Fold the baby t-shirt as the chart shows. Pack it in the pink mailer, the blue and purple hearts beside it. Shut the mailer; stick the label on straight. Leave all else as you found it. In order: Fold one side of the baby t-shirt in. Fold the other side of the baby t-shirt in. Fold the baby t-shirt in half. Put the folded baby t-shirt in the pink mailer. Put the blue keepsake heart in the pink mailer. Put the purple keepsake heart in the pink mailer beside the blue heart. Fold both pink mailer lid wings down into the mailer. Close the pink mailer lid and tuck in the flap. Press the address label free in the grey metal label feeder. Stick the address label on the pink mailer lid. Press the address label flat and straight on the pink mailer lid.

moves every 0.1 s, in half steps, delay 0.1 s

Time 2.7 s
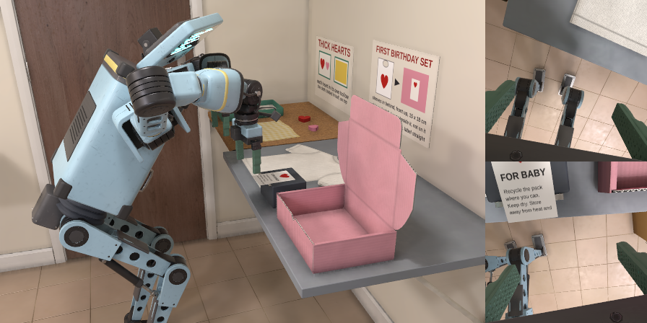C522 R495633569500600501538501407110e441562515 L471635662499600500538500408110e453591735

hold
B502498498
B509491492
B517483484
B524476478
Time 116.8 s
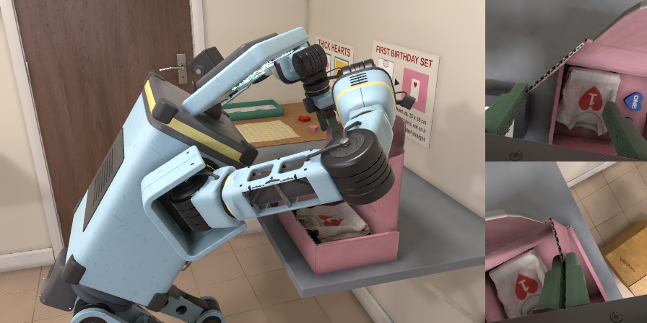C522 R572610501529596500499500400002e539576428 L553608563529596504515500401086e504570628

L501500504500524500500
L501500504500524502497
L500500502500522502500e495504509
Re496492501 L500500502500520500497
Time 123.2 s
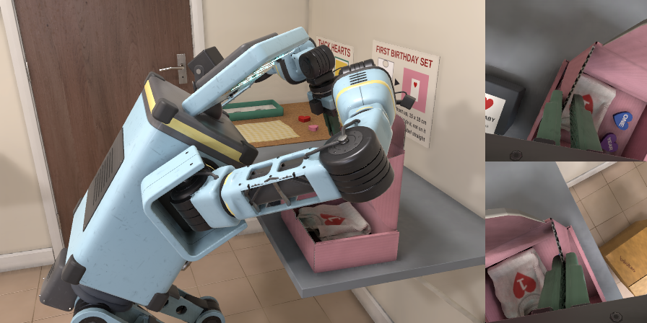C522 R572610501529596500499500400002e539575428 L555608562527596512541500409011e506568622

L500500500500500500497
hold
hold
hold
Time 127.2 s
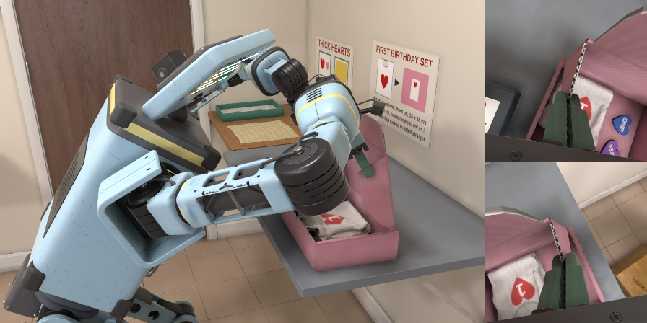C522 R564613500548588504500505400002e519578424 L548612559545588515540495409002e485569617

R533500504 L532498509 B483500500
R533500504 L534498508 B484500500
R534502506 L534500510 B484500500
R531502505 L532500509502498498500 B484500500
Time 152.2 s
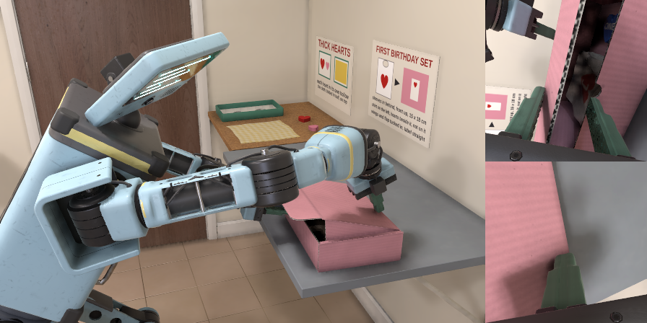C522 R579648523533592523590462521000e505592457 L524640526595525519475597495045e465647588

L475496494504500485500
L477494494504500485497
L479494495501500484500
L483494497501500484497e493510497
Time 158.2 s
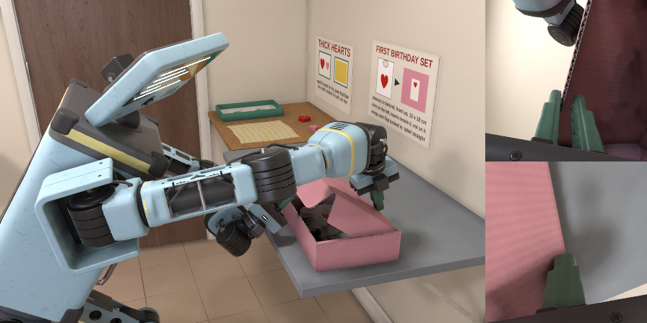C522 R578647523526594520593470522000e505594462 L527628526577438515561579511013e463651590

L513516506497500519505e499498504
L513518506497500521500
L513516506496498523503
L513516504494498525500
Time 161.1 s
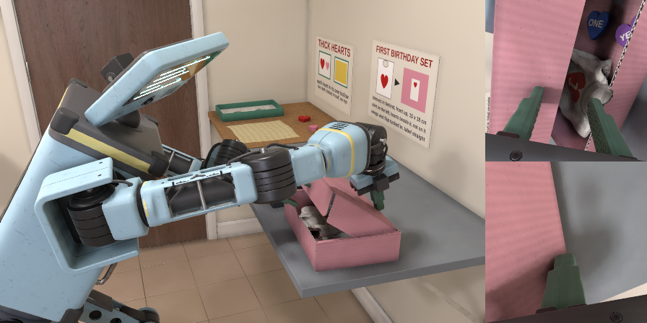C522 R579647523526594521593470522000e505594462 L529636527581556515445583490050e466647579

L500518502
R500510500 L500518502
L500518502500500502503
R500510500 L500520502
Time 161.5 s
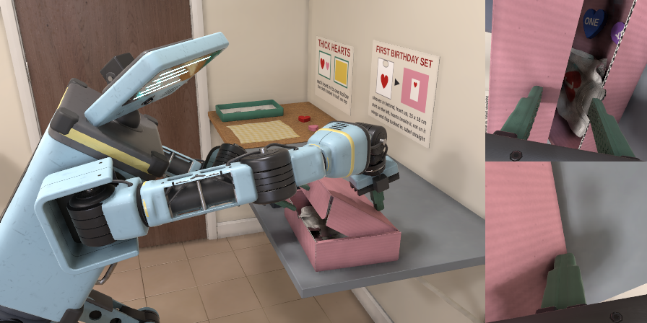C522 R579647523526594521593470522000e505594463 L528639526581556516445583489053e465649579

L502518502
R500510500
L505510503
hold
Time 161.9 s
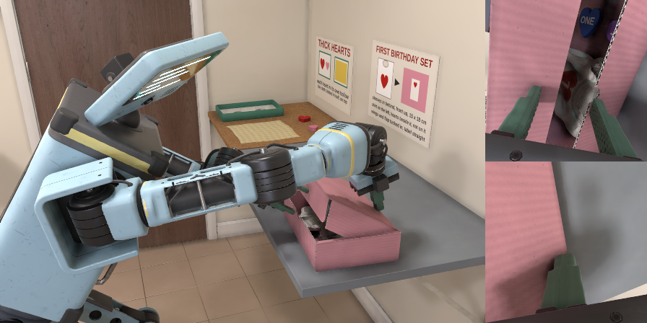C522 R579647523526594521593470522000e505594462 L528641526581556516445583489056e464650580

hold
L504512501
L502516502
L500520502
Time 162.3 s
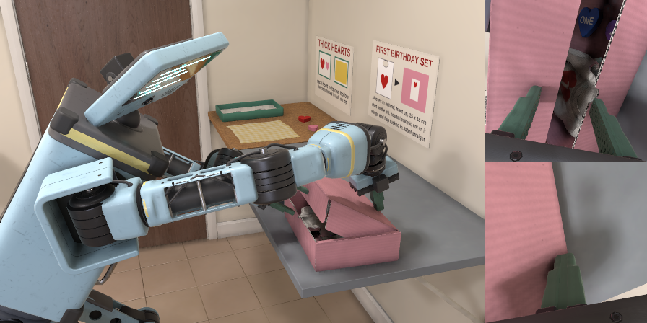C522 R578647523526594521593470522000e505594462 L528641526581556516445583489056e464651580

L500520502
R500510500 L500518502
L500518502
L500520500
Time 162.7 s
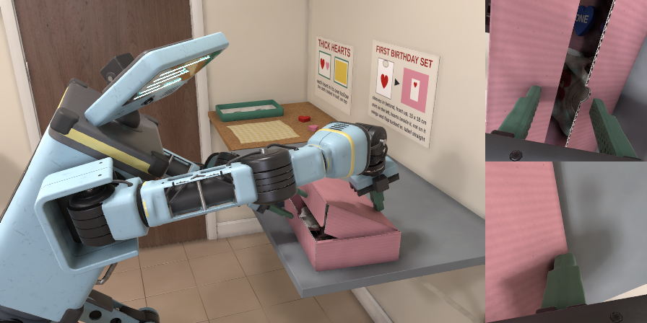C522 R578648523526594520593470522000e505594462 L527644526581556516445583489056e463652581

L500520500
L500518500
L500518502
L500518502
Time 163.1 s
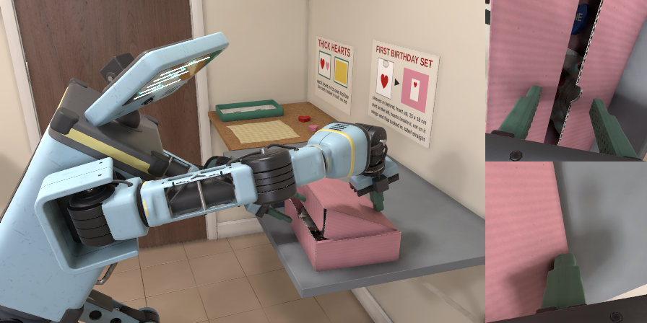C522 R578648523526594520593470522000e505594462 L526647526581556516445583489056e462654581

R502508500 L500520500
L500520500
L500518500
L500518500
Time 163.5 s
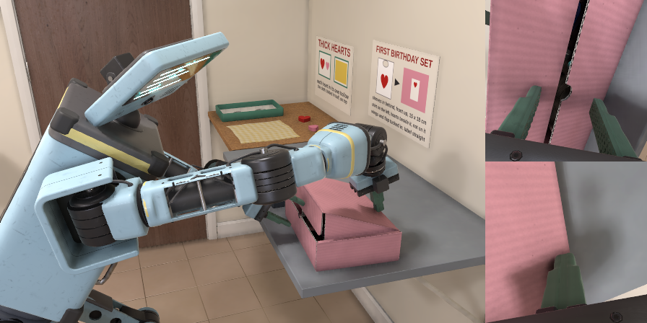C522 R578648523526594520593470522000e505594462 L525650526581556516445583489056e461655581

R500508500 L500516500
L502512502
L502508502
hold
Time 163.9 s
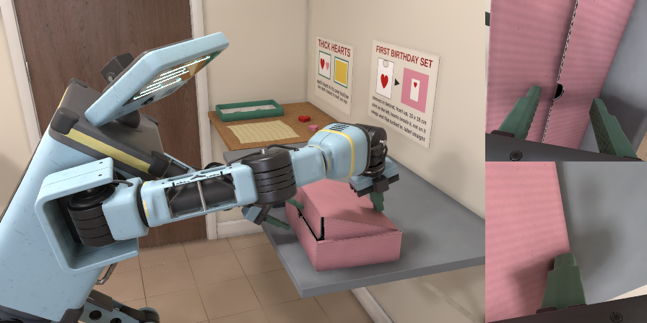C522 R578648523526594520593470522000e505594462 L525652526581556516445583489056e460656582

hold
hold
L502510502
L502512502
L500514502
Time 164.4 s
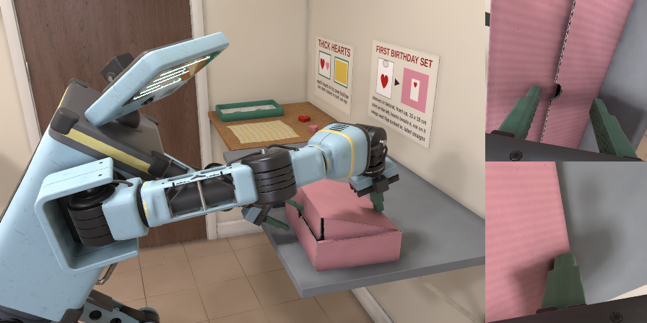C522 R578648523526594520593470522000e505594462 L524653526581556516445583489056e460657582

L500516500
L500516500
L500514502
L502510502
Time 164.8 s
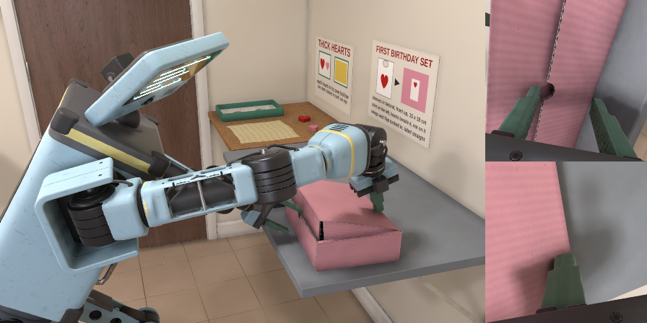C522 R578648523526594520593470522000e505594462 L524655526581556516445583489056e459658582

R502506500
hold
hold
R500504500
R498496500
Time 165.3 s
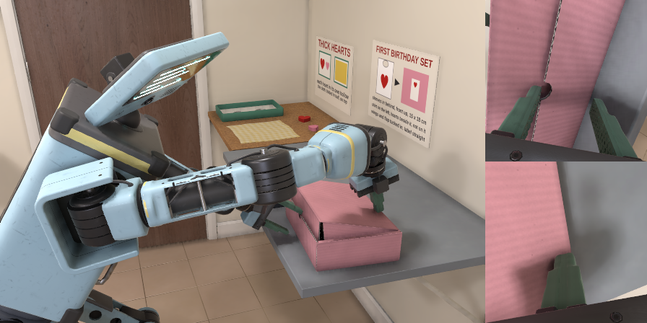C522 R578648523526595520593470522000e505594462 L524655526581556516445583489056e459658582

R492486499
R486478500
R482476501
R470480501500500502500
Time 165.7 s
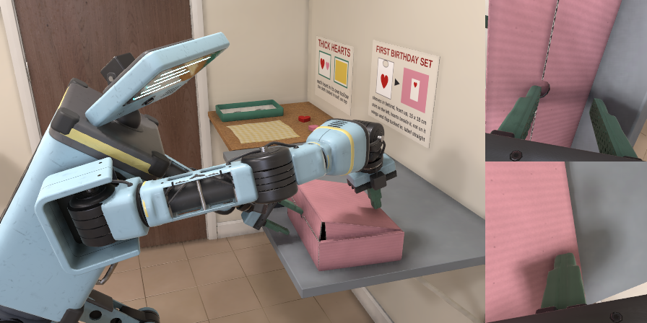C522 R576645523525595520593470522000e505592461 L524655526581556516445583489056e459658582

R456482501499500504500
R442484504499500504500e494470465
R434486505499500504500e492466467 Le503496504
R436490505499500506500
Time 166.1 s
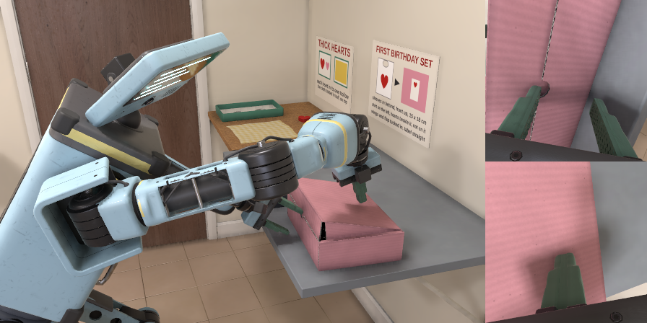C522 R565641524523595520594473522000e504587454 L524655526581557516444582489056e459658582

R444494505
R456500505498500502500
R466504504
R474508502
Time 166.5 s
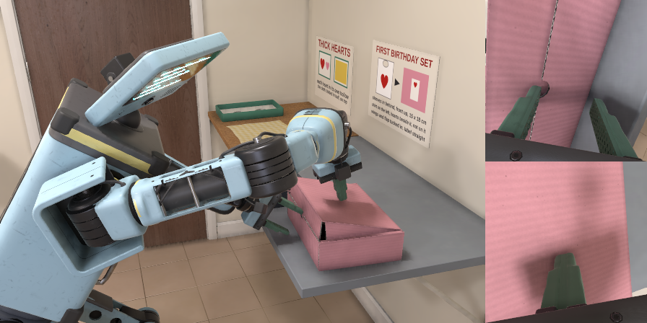C522 R554640525521596519594475522000e503583448 L524656526581557516444582489056e459657583

R484508501 L500502500500500502497
R492504501 L491500497
L481498497498500500496
L469496495
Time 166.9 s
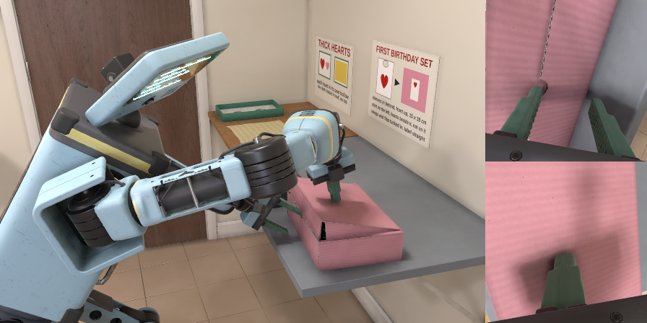C522 R551641525521596519594475522000e503582447 L523656525580557516444582489049e459658582

L460494493500500500496
L460494493
R500502500 L465494498500500500497
L471494509503500491500
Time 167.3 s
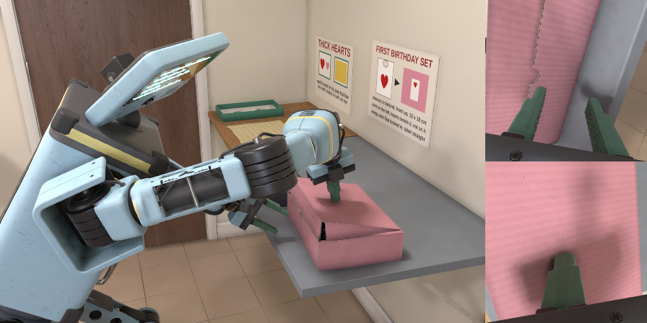C522 R550641525521596519594475522000e503582447 L515654524581557515444582489042e458659582

R500504500 L477494522505498481500
R500506500 L478492538505496479500
R500508500 L476490551505496479496
R500512500 L476492563504496477500
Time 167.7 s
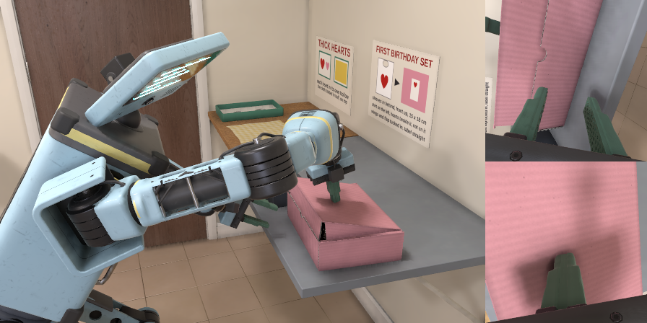C522 R550641525521596519594475522000e503583447 L509652530587546518455589491038e456661587

R500514500 L478492571504498477500e475498579
R500516500 L480494572505498479500e466500577
R500516500 L482494572505496479500e448518566
R500518500 L484496570505498481500e431530560
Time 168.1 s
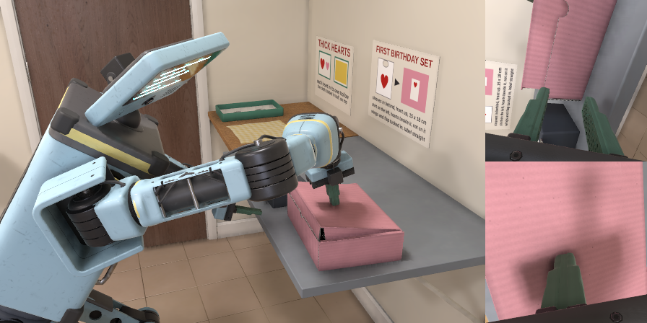C522 R550644525520596519594475523000e503584446 L504651546593529521471596493038e450661603

R500520500 L485498569505498483497e432518564
R500520498 L485500569505498483500
R500520498 L486502571503500483500
R500514500 L484504574503500483500
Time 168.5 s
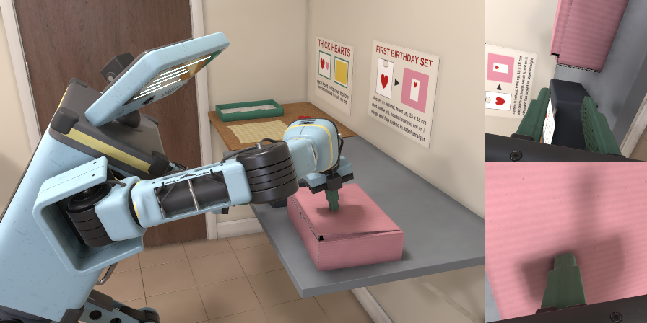C522 R549648525520596519594476523000e503585446 L500650561596516523485599497035e435665618

L485504576503500483500
L485504578505500483500e430458577
L486506575504500485500e435454568
L492504546503500491500
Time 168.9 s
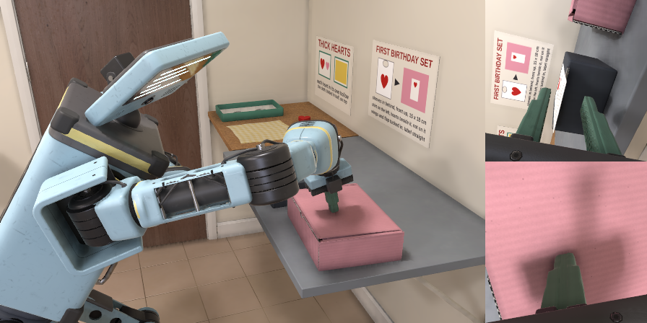C522 R549649525520596519594475522000e504586446 L497651578597503523497600500035e420658635

L496502515
hold
hold
hold
hold
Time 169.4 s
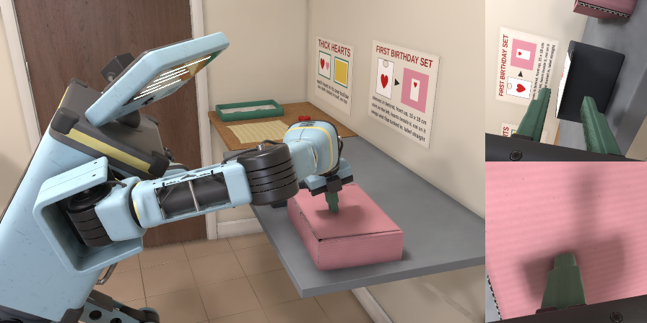C522 R549649525520596519594476522000e504586446 L496651582597500523500600500035e415654641

L502502502
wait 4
R500504500
R500506500
R500508500
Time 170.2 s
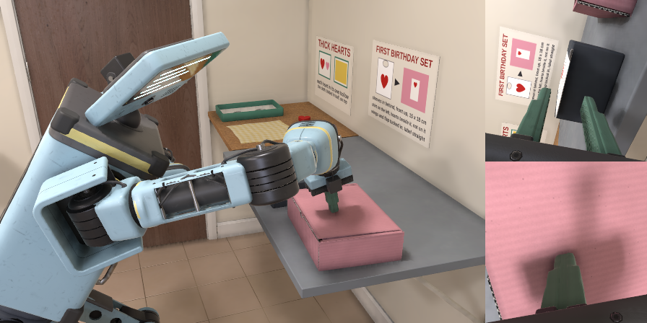C522 R549649525520596519594475522000e504586446 L496651582597500523500600500035e415654641

R502508500e498494502
Re498494502
hold
R500502500
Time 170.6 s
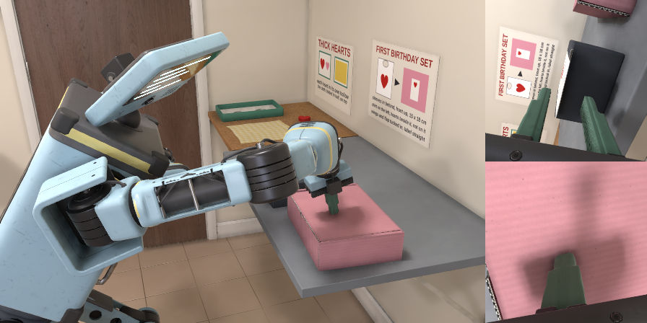C522 R549650525520596519594476523000e504585446 L496651582597500523500600500035e415654641

hold
hold
R502490498
R502478498
R503470495
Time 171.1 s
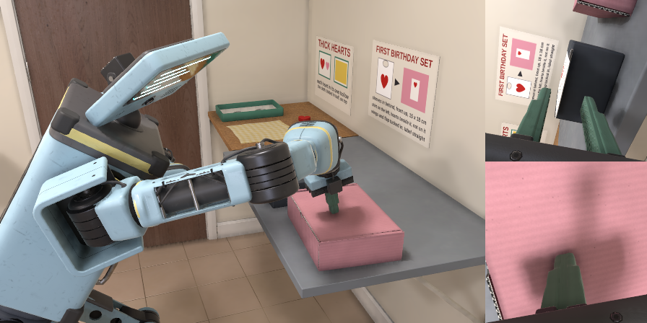C522 R550648525520596519594476523000e503585446 L496651582597500523500600500035e415654641

R505470493
R508468488500500502500
R513468484
R522466474503500504500
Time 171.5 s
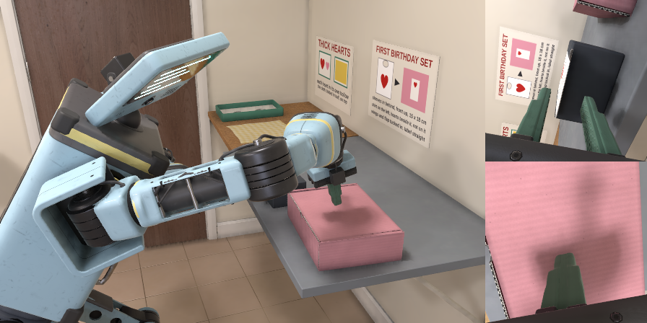C522 R551641523520596519594476523000e503583445 L496651582597500523500600500035e415654641

R528464465
R537464455503498504500
R542464450e496492487
R551462443501500504500
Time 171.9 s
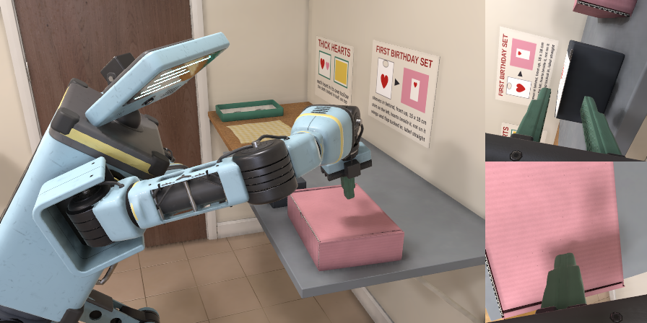C522 R558634514517596521595478523000e502582442 L496651582597500523500600500035e415654641

R549462443
R530478464502500502500
hold
R500500500
